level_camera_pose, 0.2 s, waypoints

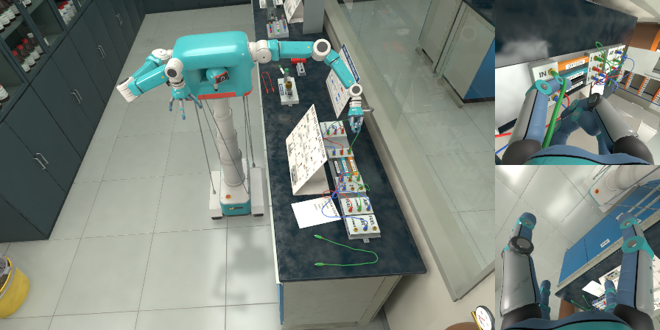R -382 936 1237, 0 100 0, 100 0 3, 126, tips 0 -73 123, 72 0 123, 0 72 123, -72 0 123. L 488 1210 1294, -2 70 -72, 76 -46 -46, 0, tips 0 -17 96, 20 0 124, 0 17 68, -20 0 123. Base. Camera 2226, -6 74 67, 100 8 0
R405734559500600500600500503126t500500500i500500500m500500500r500500500 L622803573498570428576454454000t500500500i500500500m500500500r500500500 B500500500

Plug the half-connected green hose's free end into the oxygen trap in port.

L623802573500570428576454454000t500494490i501500501m500501511r499500500
